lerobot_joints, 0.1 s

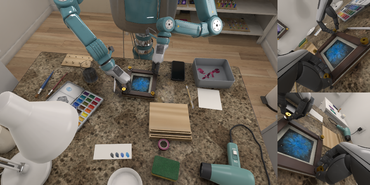R joints 82 19 -93 65 94 -41 -27, 591 -36 49, 1 -1 -100, 42 91 -1, 10, tips 14 33 124, 24 58 126, 6 58 125. L joints 38 31 -57 123 11 -90 58, 442 110 49, 0 1 -100, -100 8 0, 10, tips 16 -34 124, 24 -59 126, 7 -59 126. Torso joints 268. Base. Camera 1071 98 672, -60 -8 -80, -12 99 0
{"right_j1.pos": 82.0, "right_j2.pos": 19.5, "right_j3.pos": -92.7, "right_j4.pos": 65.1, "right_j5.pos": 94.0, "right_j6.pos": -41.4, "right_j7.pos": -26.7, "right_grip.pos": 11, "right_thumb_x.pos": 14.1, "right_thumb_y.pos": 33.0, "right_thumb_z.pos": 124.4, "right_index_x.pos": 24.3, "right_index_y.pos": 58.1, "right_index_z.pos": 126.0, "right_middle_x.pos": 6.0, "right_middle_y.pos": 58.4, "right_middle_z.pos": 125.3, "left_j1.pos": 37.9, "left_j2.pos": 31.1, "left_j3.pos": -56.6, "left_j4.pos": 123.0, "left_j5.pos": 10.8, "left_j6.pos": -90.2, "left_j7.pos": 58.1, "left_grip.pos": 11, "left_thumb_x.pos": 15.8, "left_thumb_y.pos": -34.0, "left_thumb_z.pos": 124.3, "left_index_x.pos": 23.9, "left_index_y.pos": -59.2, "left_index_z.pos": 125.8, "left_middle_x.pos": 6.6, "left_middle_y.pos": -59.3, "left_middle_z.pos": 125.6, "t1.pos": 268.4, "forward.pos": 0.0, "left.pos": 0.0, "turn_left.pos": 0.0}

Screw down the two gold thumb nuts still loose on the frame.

{"right_j1.pos": 83.6, "right_j2.pos": 21.8, "right_j3.pos": -96.7, "right_j4.pos": 74.5, "right_j5.pos": 72.9, "right_j6.pos": -37.8, "right_j7.pos": 9.6, "right_grip.pos": 0, "right_thumb_x.pos": 16.4, "right_thumb_y.pos": 46.8, "right_thumb_z.pos": 120.4, "right_index_x.pos": 22.2, "right_index_y.pos": 49.2, "right_index_z.pos": 123.4, "right_middle_x.pos": 6.0, "right_middle_y.pos": 54.3, "right_middle_z.pos": 122.8, "left_j1.pos": 40.3, "left_j2.pos": 37.6, "left_j3.pos": -57.0, "left_j4.pos": 122.9, "left_j5.pos": 22.0, "left_j6.pos": -77.1, "left_j7.pos": 45.2, "left_grip.pos": 0, "left_thumb_x.pos": 15.8, "left_thumb_y.pos": -45.0, "left_thumb_z.pos": 121.3, "left_index_x.pos": 22.5, "left_index_y.pos": -53.6, "left_index_z.pos": 124.1, "left_middle_x.pos": 6.3, "left_middle_y.pos": -53.8, "left_middle_z.pos": 123.2, "t1.pos": 267.9, "forward.pos": 0.1, "left.pos": -0.2, "turn_left.pos": 0.0}
